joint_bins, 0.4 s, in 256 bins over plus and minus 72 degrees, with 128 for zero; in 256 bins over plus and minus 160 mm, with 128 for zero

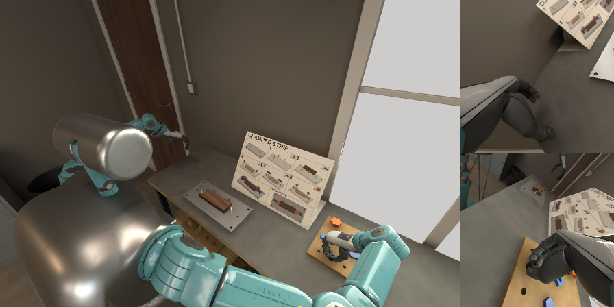R joints 49 67 -36 64 109 -83 -84, 473 -490 38, 0 0 -100, 36 93 0, 11, tips 15 33 124, 24 59 126, 7 58 125. L joints 82 67 -66 94 84 -62 -1, 568 355 150, -1 0 -100, -90 44 1, 69, tips 15 -5 125, 24 -88 126, 7 -88 126. Torso joints 256. Base. Camera -19 -474 760, 64 52 -56, 58 -81 -7

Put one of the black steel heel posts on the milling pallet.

129 131 129 134 129 126 134 0 128 128 128 128 127 128 128 127 128 128 128 128 128 128 128 128 182 128 128 128 128 128 128 128 128 128 128 128 128 128
